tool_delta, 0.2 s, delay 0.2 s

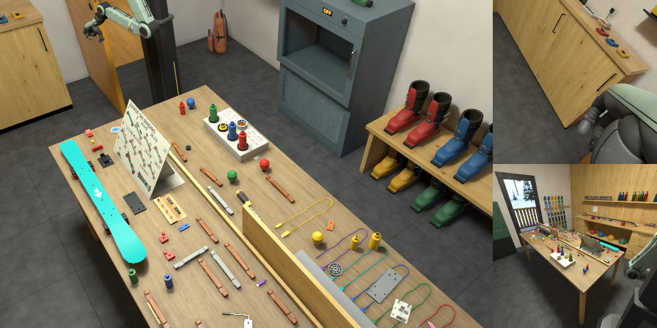R -984 1333 2464, 0 100 0, -92 0 40, 35, tips 20 19 135, 21 94 137, 8 53 90, -13 49 79. Base. Camera 2298, 0 71 71, 100 0 0

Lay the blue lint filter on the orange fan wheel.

R500500500500500500501t500500500i500500500m500500499r500500500 B561504572
